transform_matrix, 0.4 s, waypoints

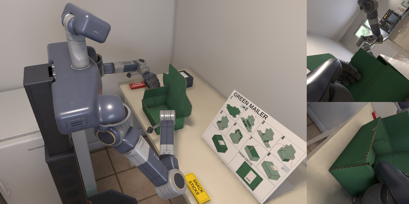R 433 22 19, 44 -1 -90, 2 100 0, 6, tips 13 37 123, 21 58 124, 4 58 125, -13 58 121, -27 60 109. L 440 284 98, 17 -71 -69, 20 71 -68, 57, tips 15 -11 124, 21 -82 126, 4 -84 125, -12 -83 121, -28 -85 109. Base. Camera -25 -803 881, 32 74 -59, 92 -38 2
right matrix: -0.896 0.023 0.444 0.433 0.020 1.000 -0.011 0.022 -0.444 -0.001 -0.896 0.019; gripper: 0.006; thumb: 0.013 0.037 0.123; index: 0.021 0.058 0.124; middle: 0.004 0.058 0.125; ring: -0.013 0.058 0.121; little: -0.027 0.060 0.109
left matrix: -0.964 0.205 0.167 0.440 0.027 0.707 -0.707 0.284 -0.263 -0.677 -0.687 0.098; gripper: 0.057; thumb: 0.015 -0.011 0.124; index: 0.021 -0.082 0.126; middle: 0.004 -0.084 0.125; ring: -0.012 -0.083 0.121; little: -0.028 -0.085 0.109
base: 0.000 0.000 0.000

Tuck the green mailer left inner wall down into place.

right matrix: -0.898 0.021 0.439 0.434 0.019 1.000 -0.010 0.023 -0.439 0.000 -0.898 0.017; gripper: 0.000; thumb: 0.013 0.045 0.121; index: 0.020 0.056 0.123; middle: 0.004 0.055 0.124; ring: -0.013 0.057 0.121; little: -0.027 0.059 0.109
left matrix: -0.938 0.225 0.263 0.441 0.026 0.803 -0.595 0.237 -0.345 -0.552 -0.759 0.086; gripper: 0.045; thumb: 0.015 -0.012 0.124; index: 0.021 -0.081 0.125; middle: 0.004 -0.081 0.125; ring: -0.012 -0.081 0.122; little: -0.027 -0.083 0.109
